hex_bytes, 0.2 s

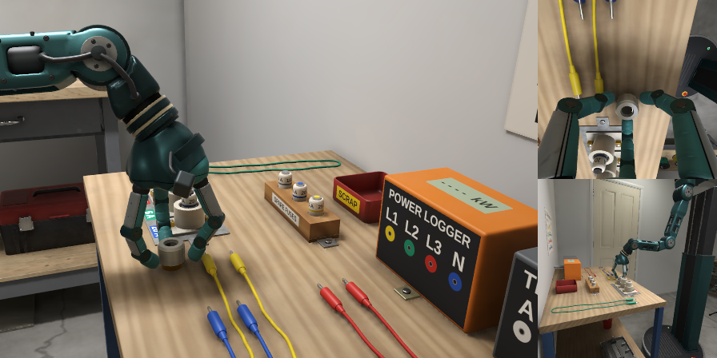R -115 321 589, 0 100 0, -99 0 15, 43, tips 0 -30 152, 26 15 152, -26 15 152. Base. Camera 347, 1 36 93, 100 -3 0

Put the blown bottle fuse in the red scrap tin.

7F97F5802800800800B50800800800800800800800800800800800800
